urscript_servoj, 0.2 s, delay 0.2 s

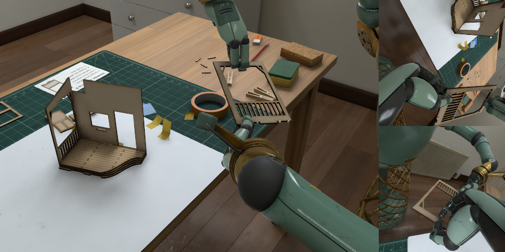R joints 153 -5 -22 90 -143 90 62, 337 -181 223, -17 -14 -97, -7 99 -13, 2, tips 15 27 91, 16 47 92, 5 37 57. L joints 91 39 86 101 143 44 -84, 355 -49 196, -38 -91 14, -23 24 94, 0, tips 13 -33 104, 18 -44 105, 3 -44 105. Torso joints 586. Camera 504 415 543, -11 -80 -59, -99 14 0
servoj([2.6734, -0.0894, -0.3843, 1.5671, -2.4965, 1.5675, 1.0773]) # right
rq_move(249) # right
set_thumb([0.015, 0.027, 0.091]) # right
set_index([0.016, 0.047, 0.092]) # right
set_middle([0.005, 0.037, 0.057]) # right
servoj([1.5833, 0.6836, 1.5056, 1.7564, 2.5013, 0.7749, -1.4711]) # left
rq_move(255) # left
set_thumb([0.013, -0.033, 0.104]) # left
set_index([0.018, -0.044, 0.105]) # left
set_middle([0.003, -0.044, 0.105]) # left
set_torso([0.586])

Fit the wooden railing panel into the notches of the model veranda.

rq_move(232) # right
set_thumb([0.015, 0.023, 0.091]) # right
set_index([0.016, 0.051, 0.092]) # right
set_thumb([0.014, -0.043, 0.101]) # left
set_index([0.017, -0.037, 0.102]) # left
set_middle([0.003, -0.040, 0.103]) # left
